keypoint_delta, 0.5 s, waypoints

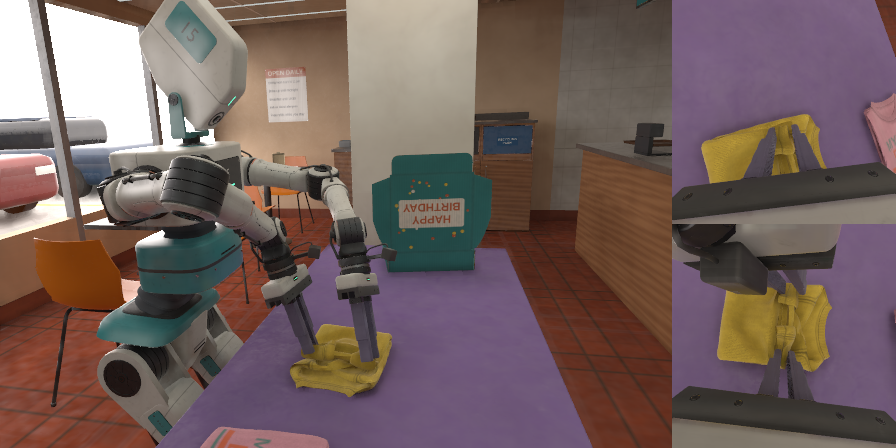R -76 486 909, 29 95 -11, -36 0 -93, 12. L 50 487 864, 12 91 -39, -39 -32 -86, 29. Base. Camera 529, -1 23 97, 100 4 0

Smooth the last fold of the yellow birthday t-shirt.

R499499497502502508488498474 L497501494498496492501500500 B500500500
